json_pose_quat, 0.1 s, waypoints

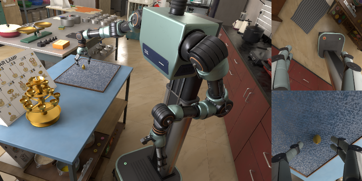R 300 -758 839, 0 0 -100, 99 16 0, 74, tips 0 -46 146, 12 45 147, -12 45 147. L 203 236 841, 0 0 -100, -1 -100 0, 126, tips 0 75 145, 12 -74 147, -12 -74 147. Base. Camera 571 646 1526, -41 -73 -55, -90 43 10
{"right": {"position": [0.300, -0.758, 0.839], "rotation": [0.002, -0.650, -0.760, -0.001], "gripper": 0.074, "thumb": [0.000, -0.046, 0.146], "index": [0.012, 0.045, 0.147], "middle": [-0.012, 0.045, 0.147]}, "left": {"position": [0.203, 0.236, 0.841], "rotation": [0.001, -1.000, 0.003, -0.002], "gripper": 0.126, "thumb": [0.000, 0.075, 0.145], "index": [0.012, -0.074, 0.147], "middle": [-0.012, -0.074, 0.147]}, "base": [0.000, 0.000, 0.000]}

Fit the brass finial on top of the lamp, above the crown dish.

{"right": {"position": [0.298, -0.758, 0.821], "rotation": [0.003, -0.651, -0.759, -0.003], "gripper": 0.066, "thumb": [0.000, -0.043, 0.146], "index": [0.012, 0.041, 0.147], "middle": [-0.012, 0.040, 0.147]}, "left": {"position": [0.203, 0.236, 0.842], "rotation": [0.000, -1.000, -0.001, 0.001]}}
